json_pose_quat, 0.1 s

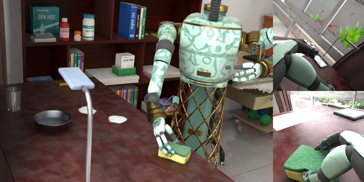R 566 -43 29, 18 72 -67, 98 -21 4, 47, tips 13 9 105, 18 68 106, 3 69 106. L 435 98 279, 26 -96 -15, -97 -26 2, 81, tips 13 10 103, 18 -89 104, 3 -89 105. Camera 1553 39 567, -92 -21 -34, -25 96 9
{"right": {"position": [0.566, -0.043, 0.029], "rotation": [0.242, -0.707, -0.578, -0.327], "gripper": 0.047, "thumb": [0.013, 0.009, 0.105], "index": [0.018, 0.068, 0.106], "middle": [0.003, 0.069, 0.106]}, "left": {"position": [0.435, 0.098, 0.279], "rotation": [0.403, 0.605, -0.455, 0.515], "gripper": 0.081, "thumb": [0.013, 0.010, 0.103], "index": [0.018, -0.089, 0.104], "middle": [0.003, -0.089, 0.105]}}

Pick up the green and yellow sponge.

{"right": {"gripper": 0.031, "thumb": [0.014, 0.024, 0.103], "index": [0.018, 0.061, 0.104], "middle": [0.004, 0.066, 0.104]}, "left": {"rotation": [0.402, 0.605, -0.456, 0.515]}}
